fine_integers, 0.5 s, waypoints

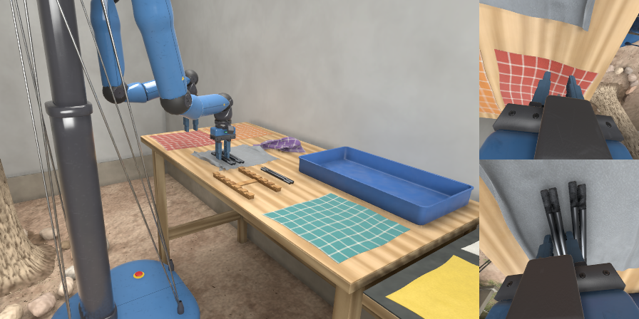R 437 3 17, -1 0 -100, 100 0 -1, 28. L 398 223 92, 0 1 -100, -100 0 0, 33. Base. Camera -265 -1200 478, 52 79 -32, 84 -54 1
43660,336,1705,-22200,-22143,85,2812,39792,22255,9175,-22167,22189,70,3303,0,0,0

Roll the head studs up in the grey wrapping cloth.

43666,329,3011,-22202,-22143,97,2812,39784,22252,9190,-22172,22192,77,3303,10,8,0
